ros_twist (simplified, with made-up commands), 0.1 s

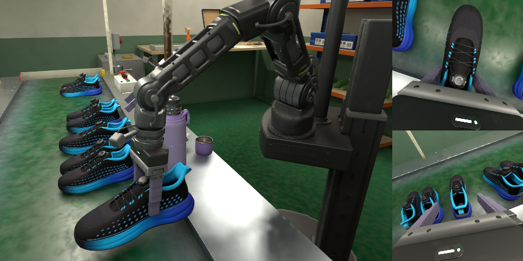R 690 196 163, 63 44 -64, 57 -82 0, 110. L 349 632 81, 6 8 -99, 80 -60 0, 80. Camera 23 1128 500, 34 -86 -38, -93 -37 1

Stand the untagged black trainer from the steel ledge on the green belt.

right_twist: {linear: {x: 0.000, y: 0.000, z: 0.000}, angular: {x: 0.00, y: 0.00, z: 0.00}}
right_gripper: {position: 0.110}
left_twist: {linear: {x: 0.101, y: 0.102, z: -0.067}, angular: {x: -0.03, y: 0.00, z: -0.35}}
left_gripper: {position: 0.070}
